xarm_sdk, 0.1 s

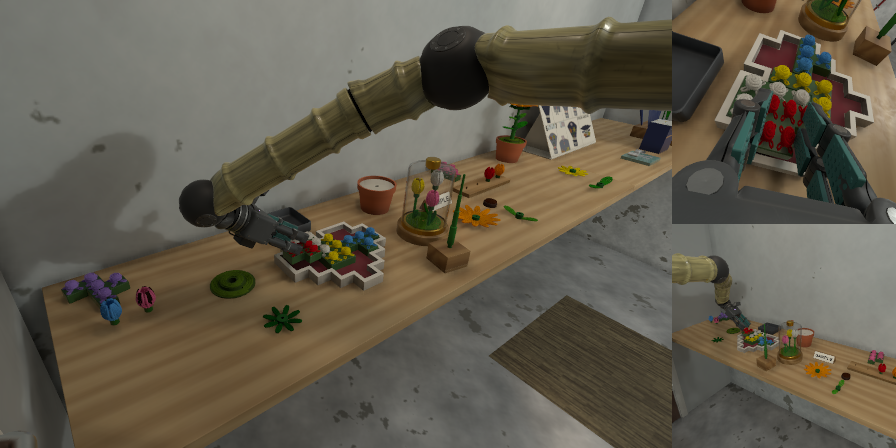R 871 -110 83, -9 -80 -60, -99 10 1, 35. Base. Camera 261 361 555, 62 -62 -49, -69 -72 3
arm.set_servo_cartesian([871.0, -109.9, 83.3, 179.5, -53.3, -95.4])
arm.set_gripper_position(267)
base.move(0.0, 0.0, 0.0)

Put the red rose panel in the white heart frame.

arm.set_servo_cartesian([871.1, -109.4, 77.5, 179.6, -53.3, -95.5])
arm.set_gripper_position(251)
